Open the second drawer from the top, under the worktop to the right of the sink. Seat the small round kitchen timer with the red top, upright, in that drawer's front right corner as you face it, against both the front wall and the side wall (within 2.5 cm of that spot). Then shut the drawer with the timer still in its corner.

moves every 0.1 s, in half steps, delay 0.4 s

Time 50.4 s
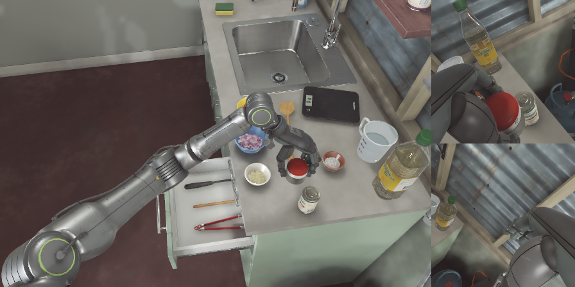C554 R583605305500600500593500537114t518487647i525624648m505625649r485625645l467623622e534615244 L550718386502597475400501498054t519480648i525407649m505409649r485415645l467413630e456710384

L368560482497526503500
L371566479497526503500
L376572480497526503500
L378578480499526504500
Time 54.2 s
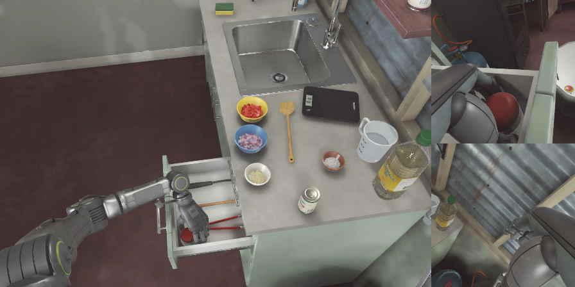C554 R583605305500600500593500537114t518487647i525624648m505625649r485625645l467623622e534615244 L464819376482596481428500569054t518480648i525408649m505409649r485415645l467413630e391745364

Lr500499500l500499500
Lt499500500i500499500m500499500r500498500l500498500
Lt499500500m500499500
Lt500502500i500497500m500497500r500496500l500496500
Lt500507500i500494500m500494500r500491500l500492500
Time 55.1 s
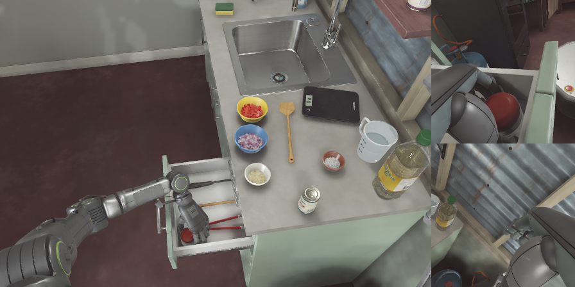C554 R583605305500600500593500537114t518487647i525624648m505625649r485625645l467623622e534615244 L464820376482596481428500569061t518484648i525404649m505405649r485412645l467409630e391745364

L517488511t500499500
L528482517503500497500l500499500
L533480521503500497500
L534480523504502496500
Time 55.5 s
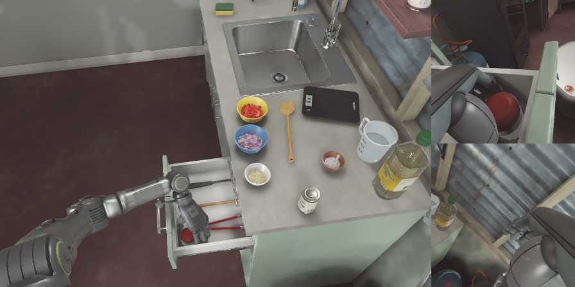C554 R583605305500600500593500536114t518487647i525624648m505625649r485625645l467623622e534615244 L464819376482596481428500569069t518488648i525401649m505401649r485401645l468400630e391745364

L528482520
L517488511
L510492504501500499500
hold
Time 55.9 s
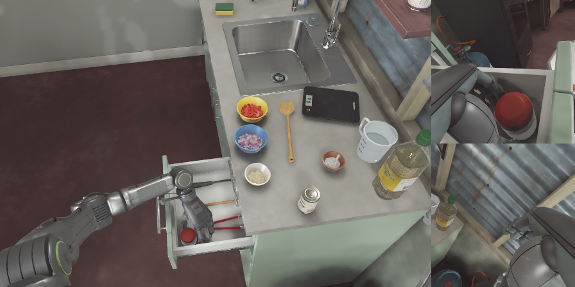C554 R583605305500600500593500536114t518487647i525624648m505625649r485625645l467623622e534615244 L469817380483597482428500569068t518488648i525401649m505401649r485401645l467399630e394744366

L500496497
hold
hold
Lt500496500i500503500m500504500r500503500l500504500
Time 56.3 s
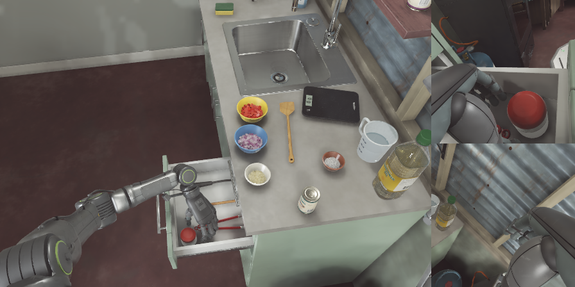C554 R583605305500600500593500537114t518487647i525624648m505625649r485625645l467623622e534615244 L472816382484597484428500570068t518488648i525401649m505401649r485401645l467399630e397744367

L499498499t500493500i500507500m500507500r500507500l500508500
Lt500490500i500510500m500510500r500510500l500511500
Lt500489500i500511500m500511500r500511500l500511500
Lt500490500i500511500m500511500r500511500l500511500
Lt500490500i500505500m500505500r500505500l500505500
Lt500497500i500505500m500505500r500505500l500504500
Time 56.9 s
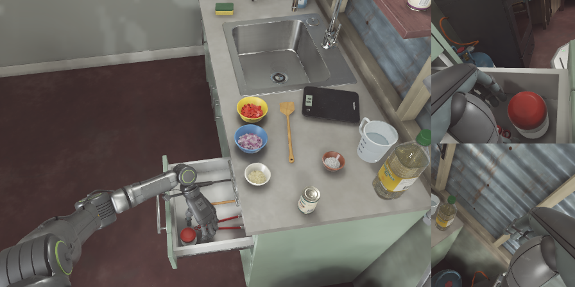C554 R583605305500600500593500537114t518487647i525624648m505625649r485625645l467623622e534615244 L472815382484597484428500570062t518485648i525404649m505405649r485404645l468403630e397744367

Lt500497500i500503500m500503500r500503500
Lt500498499m500502499
Lt501489498i500506499m500503499
L497498494t500499500i500501500m500501500
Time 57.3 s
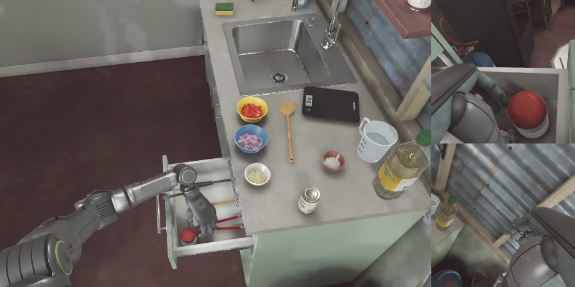C554 R583605305500600500593500537114t518487647i525624648m505625649r485625645l467623622e534615244 L472816382484597484428500570037t518472648i525417649m505417649r485417645l468416630e397744367

L493498490t500495499i500503499m500502500
L489498483t499504501i500498501m500499501
L486498480i500498500
L486498477
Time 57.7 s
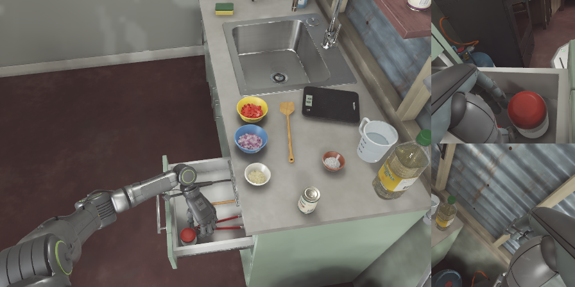C554 R583605305500600500593500537114t518487647i525624648m505625649r485625645l467623622e534615244 L472816382484597484428500570029t518467647i525421649m505420648r485419645l468417630e397744367

L487498479
L487500479
L487498479
L489498483
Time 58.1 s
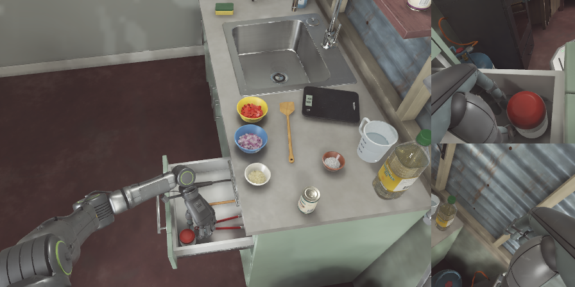C554 R583605305500600500593500537114t518487647i525624648m505625649r485625645l467623622e534615244 L471816380484597484428500570028t518467648i525421649m505421649r485420645l468417630e395744366

hold
L500496497
L506492503
L508490506t502501500
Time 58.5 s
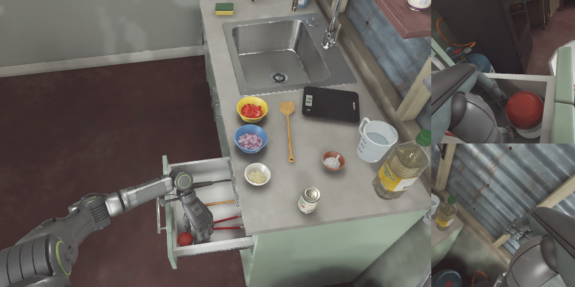C554 R583605305500600500593500537114t518487647i525624648m505625649r485625645l467623622e534615244 L469816377484597484428500570030t517468648i525420649m505420649r485420645l468417630e392745365

Lt501500500
hold
hold
hold
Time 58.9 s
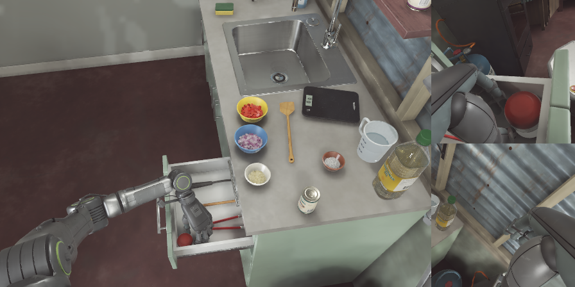C554 R583605305500600500593500536114t518487647i525624648m505625649r485625645l467623622e534615244 L468816376484597484428500570030t517468648i525420649m505420649r485420645l468417630e391745365

L504484501t500497500i500503500m500504500r500503500l500503500
L507468504t500495500i500504500m500506500r500505500l500505500
L507442504i500504500r500505500
L503424503t500496500i500504500m500505500r500505500l500505500
L494420500499496496500t500496500i500504500r500504500l500505500
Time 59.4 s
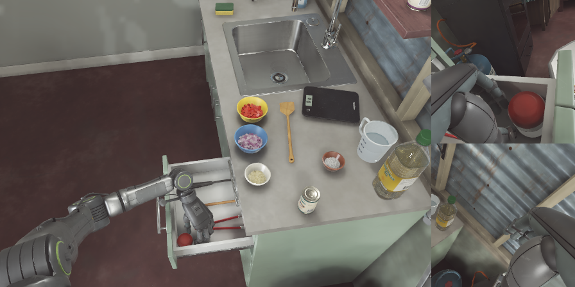C554 R583605305500600500593500537114t518487647i525624648m505625649r485625645l467623622e534615244 L469815377484597484428500570030t518468648i525420649m505420649r485420645l468417630e392744365

L482426496496492490500i500504500r500503500
L460434492490484482500t500497499i500501500m500502499
L439436487487478476500t500490497i500505499m500504499
L425444482487476473500t499500500i501500500m500501500
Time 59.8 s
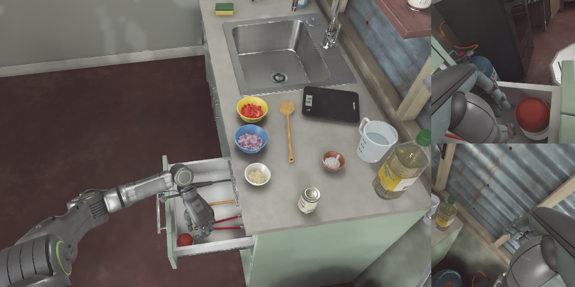C554 R583605305500600500593500537114t518487647i525624648m505625649r485625645l467623622e534615244 L470807378484597484428500570020t518463648i525425649m505426649r485425645l468422630e391742368

L419452479487476473500t500496499i500503499m500501499
L424466478489478477500t500505502i500499501m500498501
L426478480490480479500t500503501m500498500
L429490480491482480500
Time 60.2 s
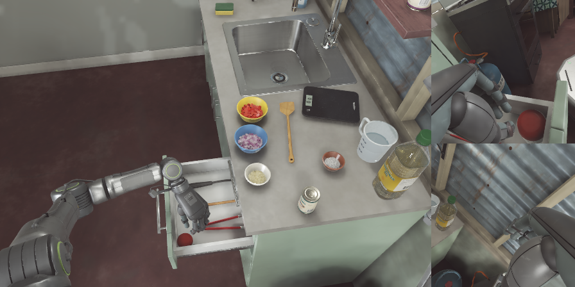C554 R583605305500600500593500537114t518487647i525624648m505625649r485625645l467623622e534615244 L466796377494598479424508564011t518458647i525428649m505430649r485428645l468426630e377733372

L428498479491482480500
L417510473490478479500
L407522466490474476500
L405538465489470475500
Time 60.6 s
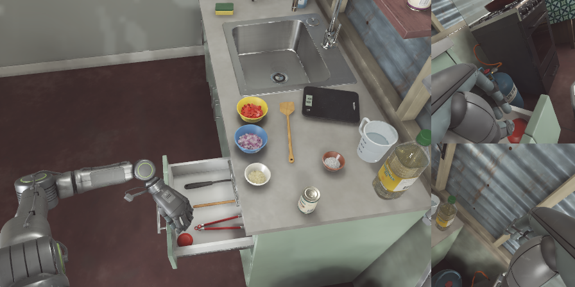C554 R583605305500600500593500536114t518487647i525624648m505625649r485625645l467623622e534615244 L454789373510596473419523553011t518459648i525429649m505429649r485428645l468426630e357721372

L415550466490470473500
L439562470490472476500
L465570476493474479500
L489576480493478482500
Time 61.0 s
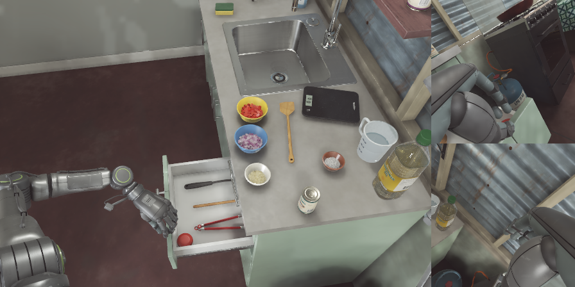C554 R583605305500600500593500537114t518487647i525624648m505625649r485625645l467623622e534615244 L442790369525592470417536542013t518460648i525429650m505428649r485428645l468426630e342713366

L504578484491480483500
L513568490494484486500
L513550493496490490500
L508528497499494496500
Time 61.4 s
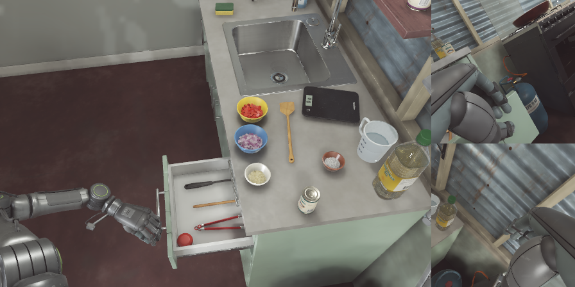C554 R583605305500600500593500536114t518487647i525624648m505625649r485625645l467623622e534615244 L431799365543586471417550525013t518460648i525429650m505428649r485428645l468426630e333719352

hold
hold
L500498497
hold
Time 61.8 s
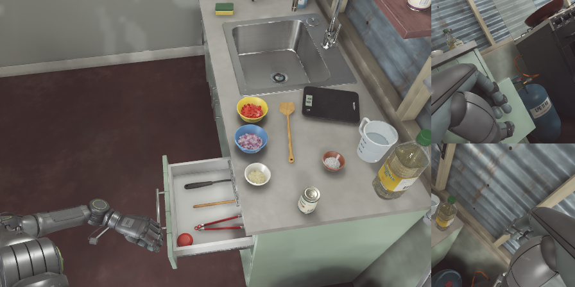C554 R583605305500600500593500537114t518487647i525624648m505625649r485625645l467623622e534615244 L433811363553580472420558515013t518460648i525429650m505428649r485428645l468426630e338731342

hold
L511498500
L523498503
L535496504
L541496504500500497500
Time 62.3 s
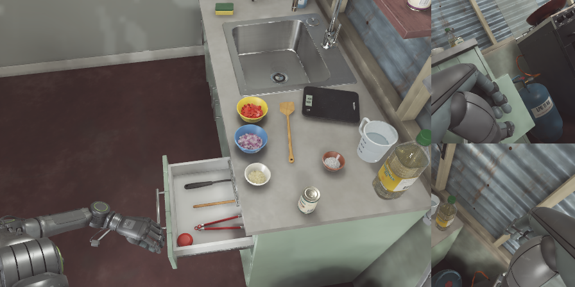C554 R583605305500600500593500537114t518487647i525624648m505625649r485625645l467623622e534615244 L434813363554580473420559514013t518460648i525429650m505428649r485428645l468426630e339733341

L559496506
L581498510499500496500
L606498515500500494500r499495502
L624498517499502493500
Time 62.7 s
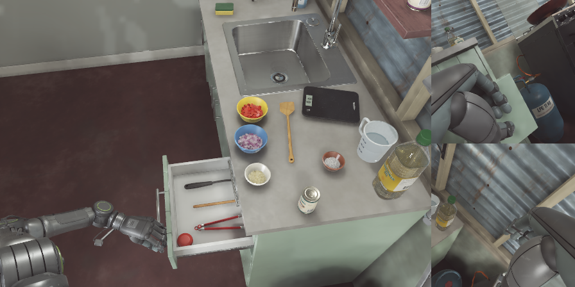C554 R583605305500600500593500537114t518487647i525624648m505625649r485625645l467623622e534615244 L437813363554580473420559514013t518460648i525429650m505428649r486431644l468426630e340734342

L636498520499502493500r499494502
L640498518499500493500r499493502
L640498518500500494500
L640496518501500493500r499493502
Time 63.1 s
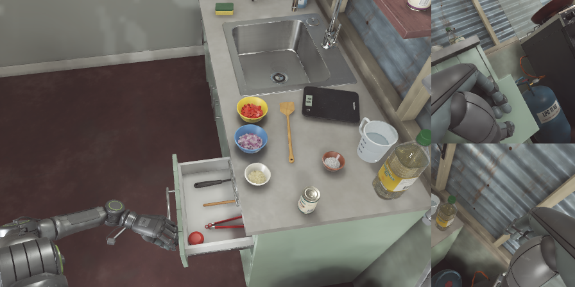C554 R583605305500600500593500537114t518487647i525624648m505625649r485625645l467623622e534615244 L450813365556578473422561513013t518460648i525429650m505428649r486432644l468426630e347739343

L639496520501500493500r499494501
L639496520500500492500r499494501
L634496518499500493500
L629496515499500493500
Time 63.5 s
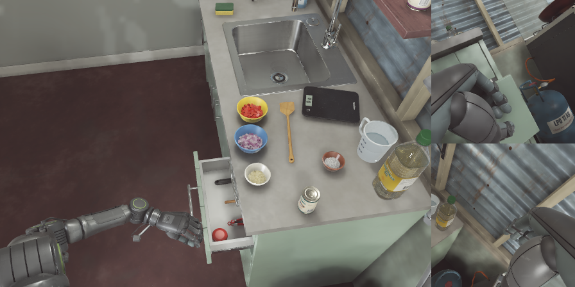C554 R583605305500600500593500536114t518487647i525624648m505625649r485625645l467623622e534615244 L473813368559575471424564513013t518460648i525429650m505428649r485429645l468426630e364747346

L609496513500500494500
L586496510
L558496507
L538496504
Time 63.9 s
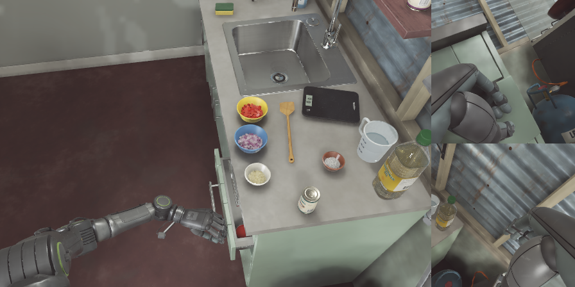C554 R583605305500600500593500536114t518487647i525624648m505625649r485625645l467623622e534615244 L496813372563572471427568512013t518460648i525429650m505428649r485428645l468426630e383753349

L528496503r500500501
L525498503r500502500
L524498501r501504499
L524496501501500499500
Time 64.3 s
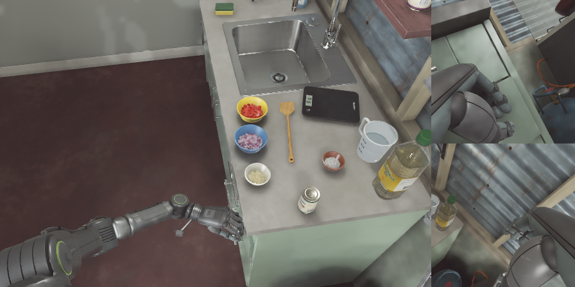C554 R583605305500600500593500536114t518487647i525624648m505625649r485625645l467623622e534615244 L510813374564571470429569512013t518460648i525429650m505428649r485424645l468426630e399755351

L517498500
Lr499497501
Lr498494502
Lr498493502
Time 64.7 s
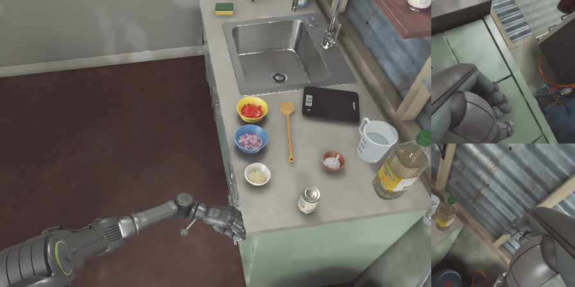C554 R583605305500600500593500537114t518487647i525624648m505625649r485625645l467623622e534615244 L514812374564571471429569512013t518460648i525429650m505428649r486430644l468426630e403755352

R500500497 Lm500499501r498492503
Lr498491503
L501498499t500504500i500496500m500495501r498488503l500496500
R500500497 L487496496t500507500i500493500m500490501r498487502l500493500
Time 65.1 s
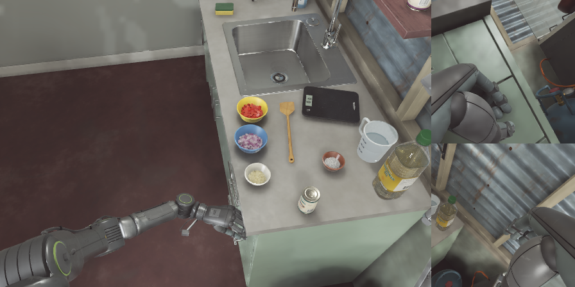C554 R583605305500600500593500537114t518487647i525624648m505625649r485625645l467623622e534615244 L515812374565570472430570512013t518460648i525429650m505429648r486433643l468426630e404755352

L465488493t500510500i500490500m500488500r498479502l500490500
L438476489t500511500i500489500m500483500r498473501l500489500
R496496493 L411468485t500511500i500489500r499477500l500489500
L392464483t500511500i500489500m500490500r500488499l500489500
R494496494 L390460483t500510500i500490500m500494500r501497500l500491500
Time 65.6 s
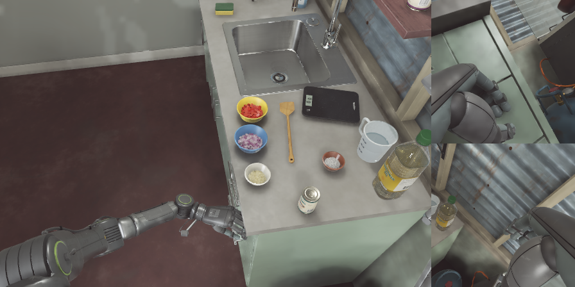C554 R583605305500600500593500536114t518487647i525624648m505625649r485625645l467623622e534615244 L514813374565570472430570512023t518464648i525424649m505423649r485428644l468421630e404755351

L395458483t500507500r501502500l499494500
L411462485
L434470487
L456480490l500499500
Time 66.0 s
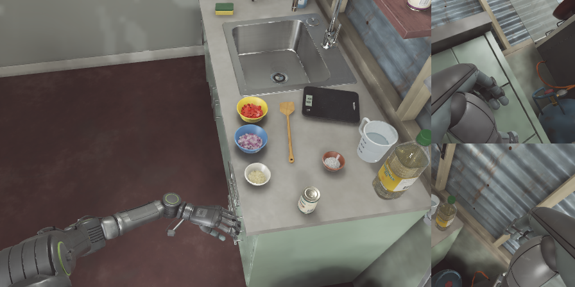C554 R583605305500600500593500537114t518487647i525624648m505625649r485625645l467623622e534615244 L500808372564571472429569513051t518478648i525410650m505408649r484402644l468407630e389754351

hold
hold
hold
hold
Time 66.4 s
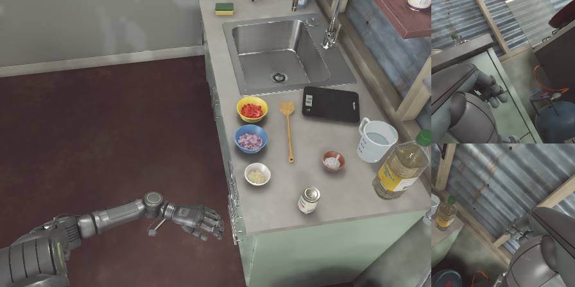C554 R583605305500600500593500537114t518487647i525624648m505625649r485625645l467623622e534615244 L486802370564571471429569513059t518483648i525406649m505405649r485404644l467403630e372749350

hold
R496498496 L499496499
hold
hold
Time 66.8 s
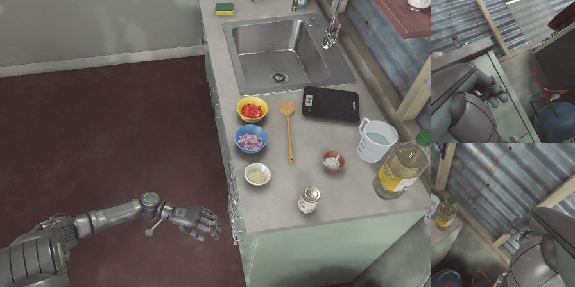C554 R583605305500600500593500537114t518487647i525624648m505625649r485625645l467623622e534615244 L484801370564571471429569513060t518483648i525406649m505405649r485404644l467402630e369748350

hold
hold
hold
hold
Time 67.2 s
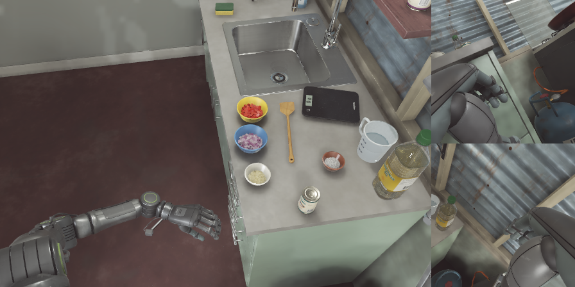C554 R583605305500600500593500537114t518487647i525624648m505625649r485625645l467623622e534615244 L484801370564571471429570513060t518483648i525406649m505405649r485404644l467402630e369748350

hold
hold
hold
hold
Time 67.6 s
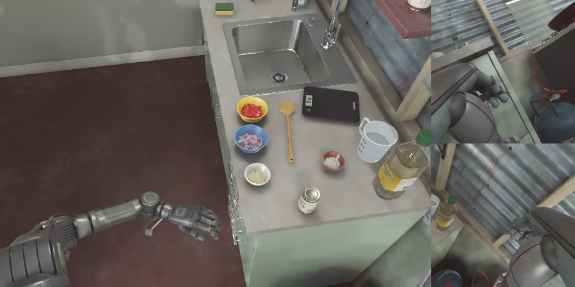C554 R583605305500600500593500537114t518487647i525624648m505625649r485625645l467623622e534615244 L484801370564571471429570513060t518483648i525406649m505405649r485404644l467402630e369748350

done
